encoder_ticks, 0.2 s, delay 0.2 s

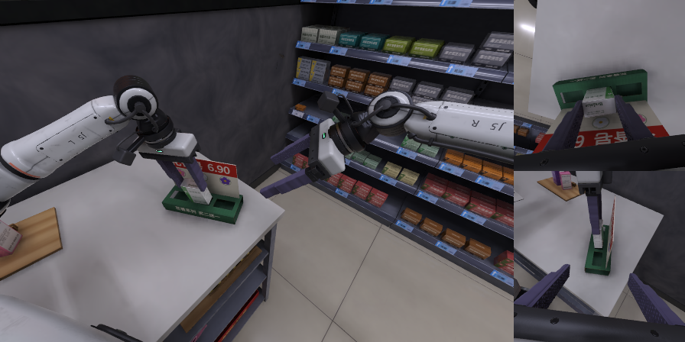R joints 100 19 -104 81 -43 46 -53, 497 108 189, -6 73 -68, 100 9 0, 108. L joints 51 62 -40 112 -104 99 -136, 456 322 123, 18 -7 -98, -6 99 -9, 57. Torso joints 401. Base. Head 19 42. Camera 149 27 517, 70 24 -67, 33 -95 0
3183,2268,860,2970,1559,2566,1444,108,2631,2759,1592,3326,861,3171,497,57,401,0,0,2048,2265,2525

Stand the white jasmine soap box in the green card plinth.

3183,2268,860,2970,1558,2566,1444,108,2672,2705,1561,3267,850,3229,492,48,402,0,0,2048,2265,2525
